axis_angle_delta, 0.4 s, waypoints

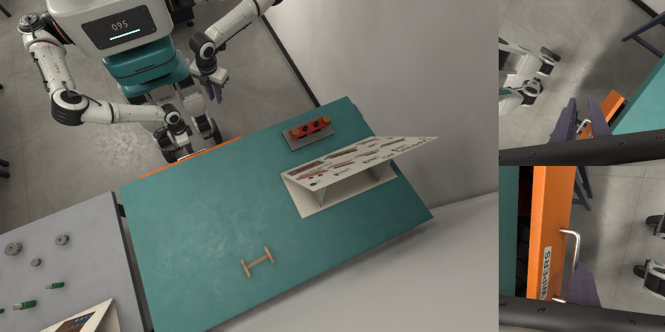R 409 22 748, 19 0 -98, -98 0 -19, 0. L 330 210 954, 0 0 -100, 76 64 0, 24. Base. Camera 940 108 1758, -33 12 -94, 41 91 -2

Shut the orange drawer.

right position: 2.7 0.0 0.2; rotation: -0.05 -0.99 -0.13 0.5; gripper: 0.0
left position: 0.1 0.0 0.1; rotation: 0.14 -0.17 0.98 0.4
base: 0.0 0.0 0.0
